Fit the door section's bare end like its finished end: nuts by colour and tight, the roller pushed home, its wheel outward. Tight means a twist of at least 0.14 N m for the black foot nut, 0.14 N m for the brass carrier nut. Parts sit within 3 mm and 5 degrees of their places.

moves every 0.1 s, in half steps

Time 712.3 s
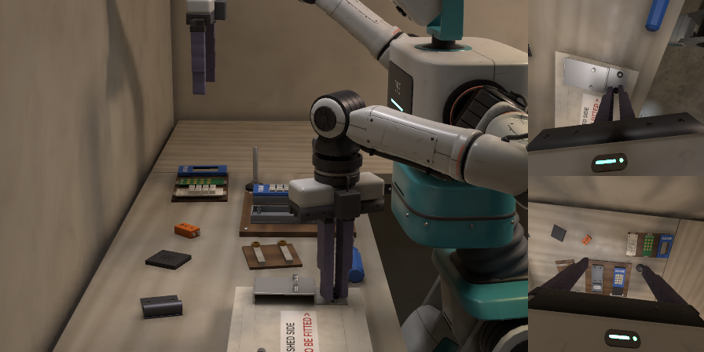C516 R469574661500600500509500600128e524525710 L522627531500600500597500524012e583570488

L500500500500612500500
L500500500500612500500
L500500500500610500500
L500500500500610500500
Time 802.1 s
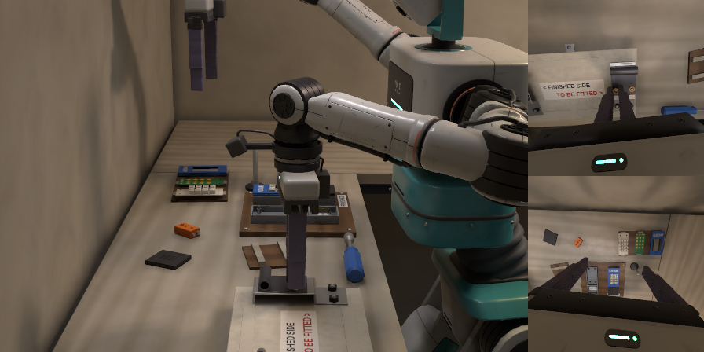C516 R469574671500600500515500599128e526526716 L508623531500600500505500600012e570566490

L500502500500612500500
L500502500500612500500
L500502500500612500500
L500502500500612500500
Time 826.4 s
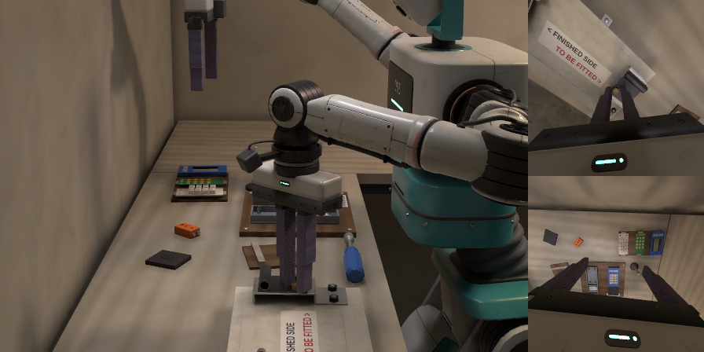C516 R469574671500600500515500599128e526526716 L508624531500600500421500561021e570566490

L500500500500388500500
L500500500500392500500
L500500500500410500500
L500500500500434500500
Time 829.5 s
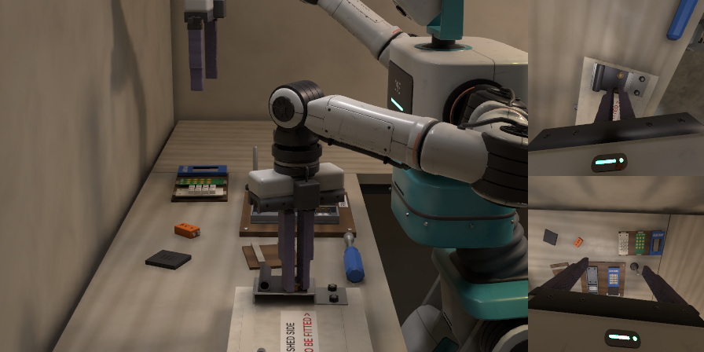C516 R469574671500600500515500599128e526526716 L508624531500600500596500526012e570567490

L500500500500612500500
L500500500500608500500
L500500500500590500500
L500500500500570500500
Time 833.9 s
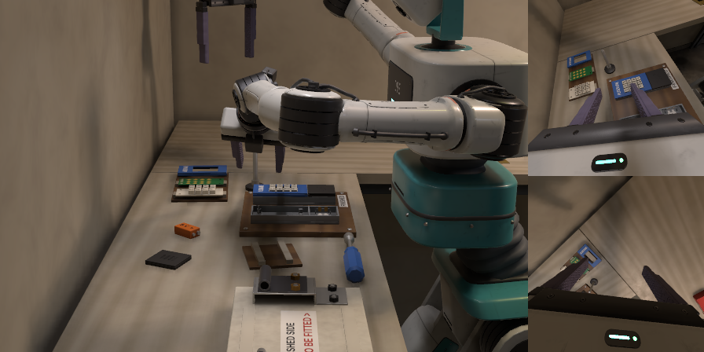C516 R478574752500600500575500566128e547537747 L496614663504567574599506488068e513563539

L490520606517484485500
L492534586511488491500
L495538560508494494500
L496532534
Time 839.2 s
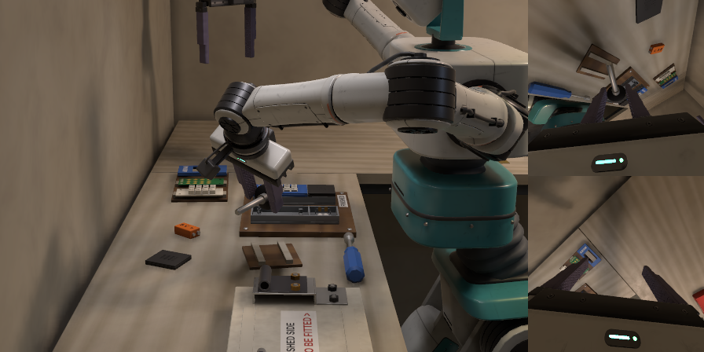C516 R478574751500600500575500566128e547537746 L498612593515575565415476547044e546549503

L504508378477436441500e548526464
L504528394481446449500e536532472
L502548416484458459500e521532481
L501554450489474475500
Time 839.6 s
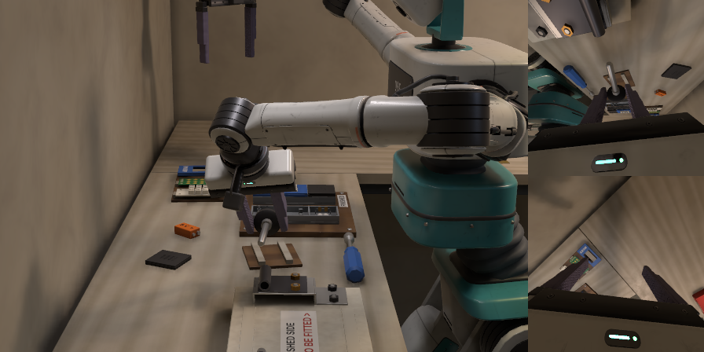C516 R478574751500600500575500566128e547537746 L499617571518577561402515510044e554555497

L501544480
L500526494498498498500
hold
hold
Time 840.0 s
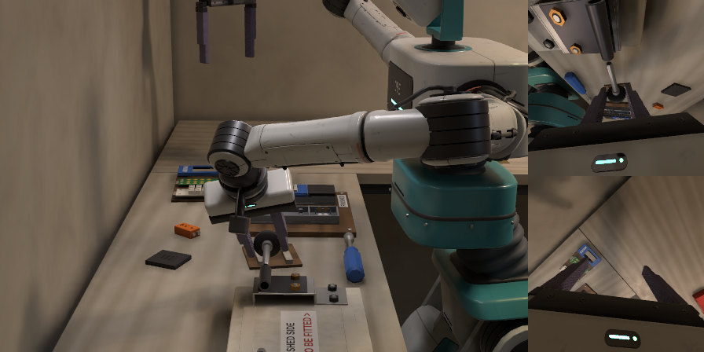C516 R478574751500600500575500566128e547537746 L499623568518578560402520505044e554557496

hold
L500500498
L500502494500500502500
L500504492
L501504490
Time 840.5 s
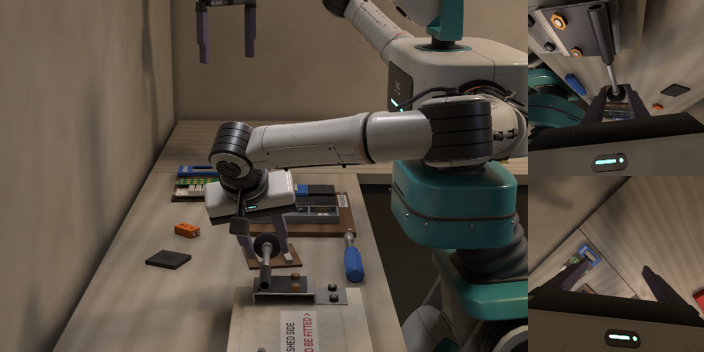C516 R478574751500600500575500566128e547537746 L499623567518578560402519505044e554557496

L499502488
L499500488
L499500490
L499500490
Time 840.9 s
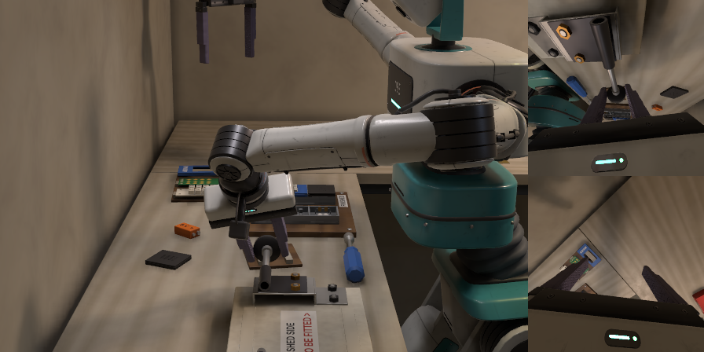C516 R478574751500600500575500566128e547537746 L499624565518578560402519505044e555558495

L501500488
L501500488
L499498490
L499498490
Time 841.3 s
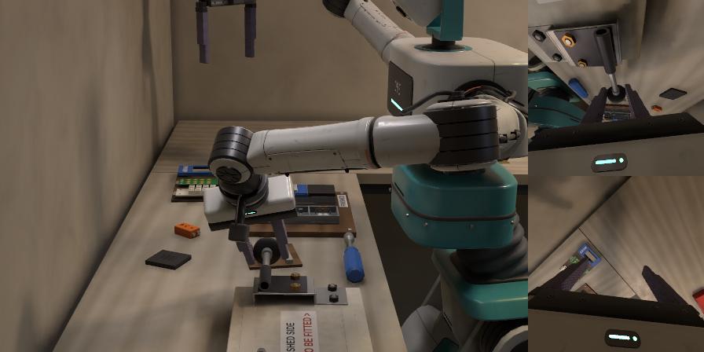C516 R478574751500600500575500566128e547537746 L499624562518578560402519505044e556558495

L501500488
L501500488
L499500490
L499500490
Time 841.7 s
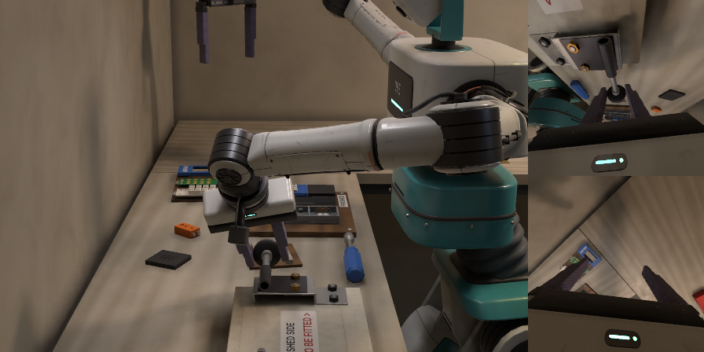C516 R478574751500600500575500566128e547537746 L499624560518578560402519505044e557559495

L501500490
L501500488
L499498488
L499498488
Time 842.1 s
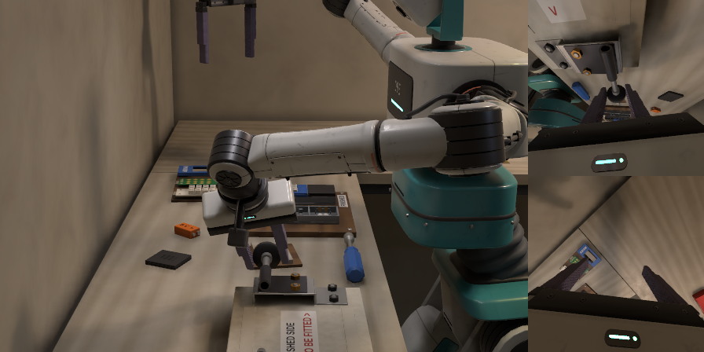C516 R478574751500600500575500566128e547537746 L499624557518578560402519505044e557559494

L501500490
L501500490
L499500488
L499500488
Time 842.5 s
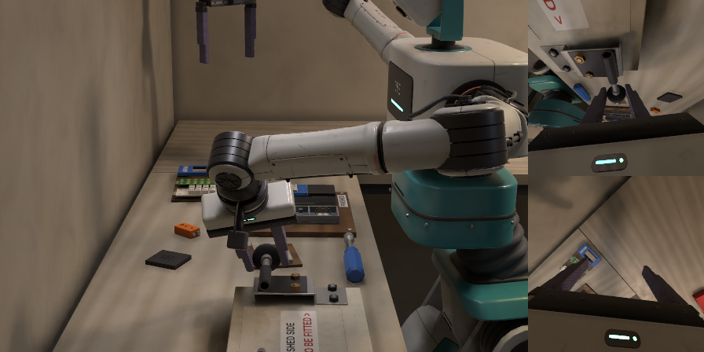C516 R478574751500600500575500566128e547537746 L499624555518578560402519505044e558560494

L499500490e504512496
L501500490e504512496
L501500488e504502498
L499500488
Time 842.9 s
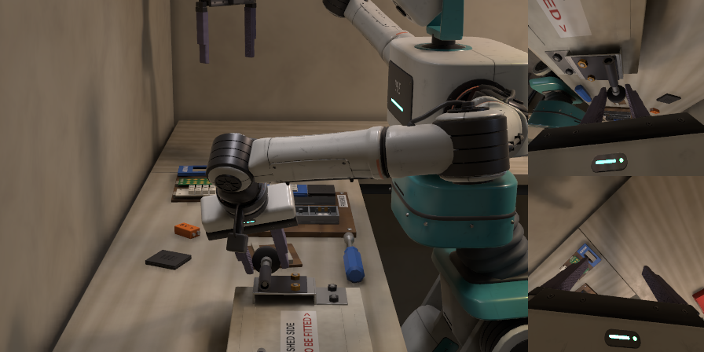C516 R478574751500600500575500566128e547537746 L498624552518578560402519505044e559561493

L499500490
L501500490
L501500488
L499500488
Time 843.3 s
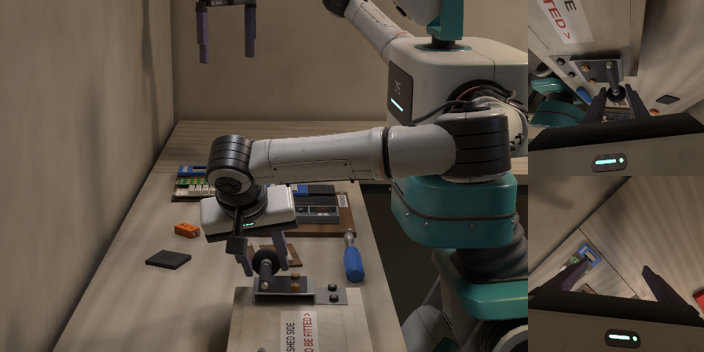C516 R478574751500600500575500566128e547537746 L498624550518578560402519505044e559561493

L499500488
L501500490
L501500490
L499500490
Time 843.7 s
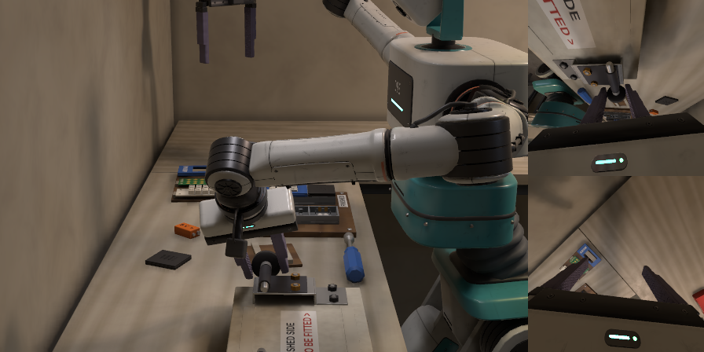C516 R478574751500600500575500566128e547537746 L498624548518578560402519505044e560561493

L498500492
L500500494
L500500494
hold
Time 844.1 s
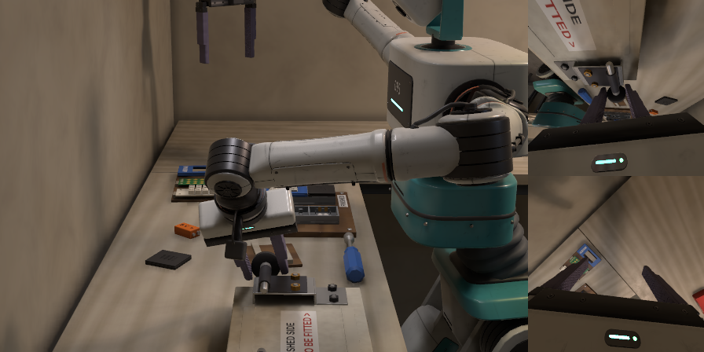C516 R478574752500600500575500566128e547537746 L498624547518578561402519505044e560562493

hold
L500500498500500500500
hold
hold
L500500498
L500500500
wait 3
L500500500500500500510
L500500500500500500509
hold
hold
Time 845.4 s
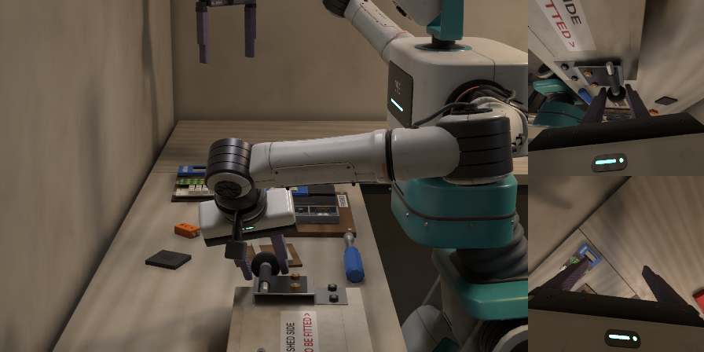C516 R478574751500600500575500566128e547537746 L498624547518578561402519505053e560562493

hold
hold
L500496500
L496480496
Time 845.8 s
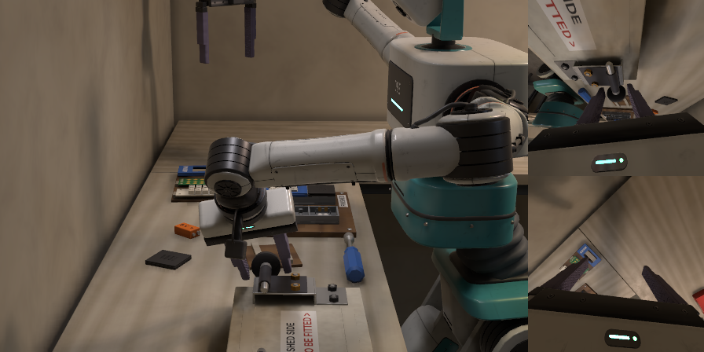C516 R478574751500600500575500566128e547537746 L498623547518578561402519505053e560562493

L492458496498500502506
L490436501494500504500
L489420511484502505538
L496414530459504512500
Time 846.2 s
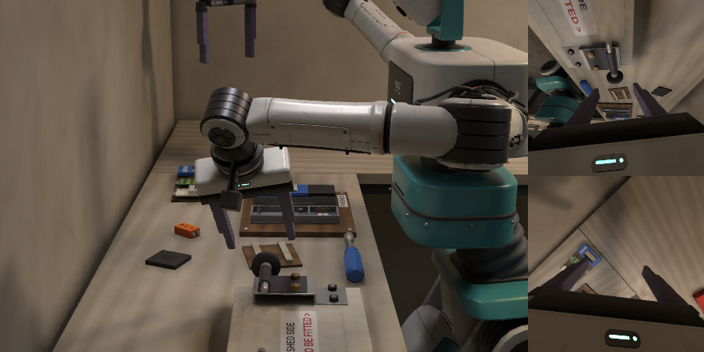C516 R478574751500600500575500566128e547537746 L496609548515584553401516504090e559557494

L502414544439506521538
L506420544433506523500e474404545
L506432536439506519516
L505450526455504514500
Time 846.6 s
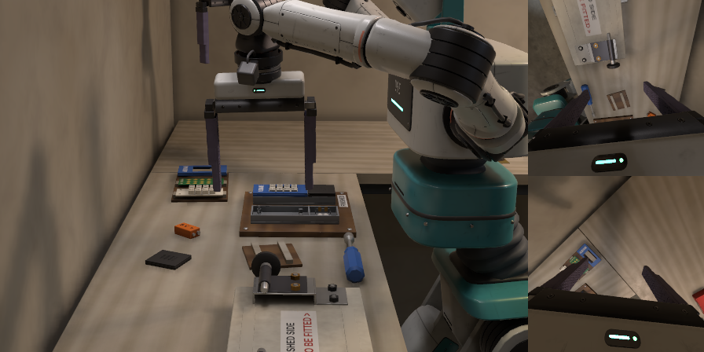C516 R478574752500600500575500566128e547537746 L497592557502600508400502504128e554539503

L501468518474502507500
L502484508488502501500
hold
L500500500502500500500
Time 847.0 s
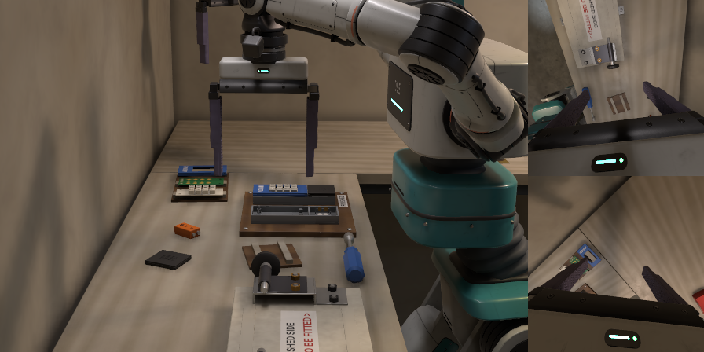C516 R478574751500600500575500566128e547537746 L497589559500600499400500505128e551533508

hold
hold
hold
hold
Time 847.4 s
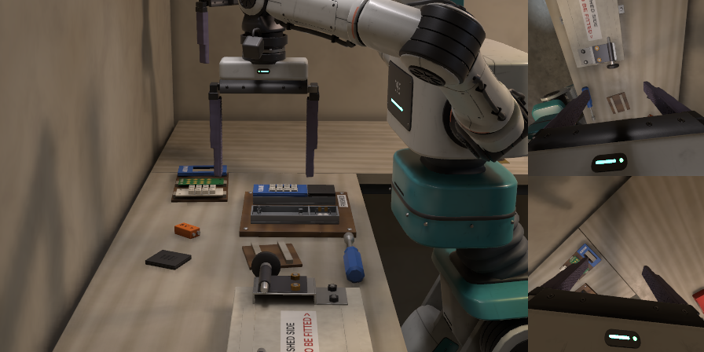C516 R478574751500600500575500566128e547537746 L497589559500600500400500505128e551533508

hold
hold
hold
hold
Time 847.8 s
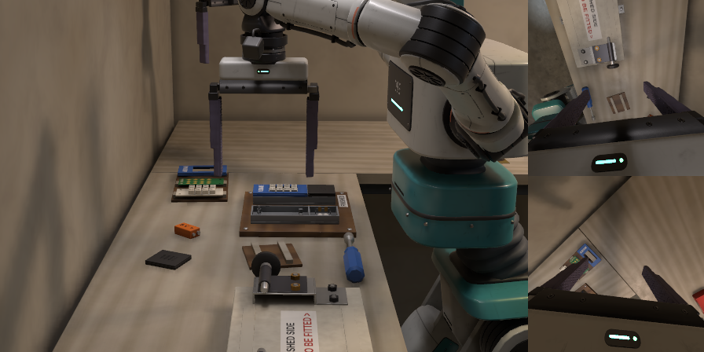C516 R478574751500600500575500566128e547537746 L497589559500600500400500505128e551533508

done
